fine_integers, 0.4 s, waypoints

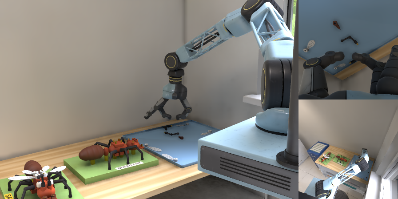R 786 -384 857, 8 -2 -100, 80 60 5, 20, tips 0 -23 158, 30 124 158, 0 20 160, -30 122 160. Camera -353 921 1361, 69 -69 -23, -71 -70 -2
78599,-38437,85702,13741,27330,294,1961,0,-2285,15767,3034,12362,15788,0,2006,15973,-3034,12171,15971

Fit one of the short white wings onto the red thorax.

81348,-48198,84433,21574,21251,824,2061,0,-2320,15778,3034,12451,15694,0,2089,16000,-3034,12389,15739
